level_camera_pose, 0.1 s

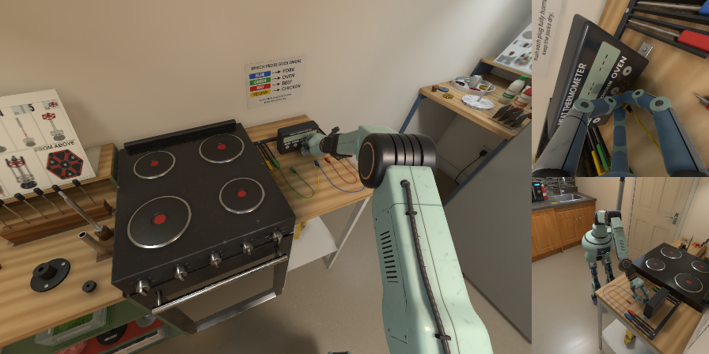R 182 618 770, -30 59 75, 22 81 -55, 4, tips 0 -5 144, 11 5 146, -11 5 145. Base. Camera 668, 0 73 68, 100 0 0
R545655442470559575522581445004t500500500i500500500m500500500 B500500500

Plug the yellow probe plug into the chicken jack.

R545655443470559575522581445000t500503498i484495492m515495492
